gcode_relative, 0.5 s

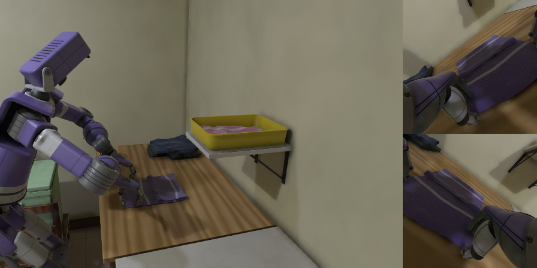R 409 -89 25, 0 0 -100, 100 1 0, 40, tips 15 19 125, 21 75 125, 4 74 125, -13 75 122. L 414 145 25, 0 0 -100, -100 2 0, 40, tips 15 -19 125, 21 -75 126, 4 -75 125, -13 -75 122. Base. Camera 270 -1297 731, 34 89 -30, 94 -35 4

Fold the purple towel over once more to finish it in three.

T1 G91 G1 X-0.2 Y0.4 Z-3.6 A0.0 B0.0 C0.0 S39.9
T2 G91 G1 X0.3 Y0.1 Z-3.0 A-0.1 B0.1 C-0.3 S40.5
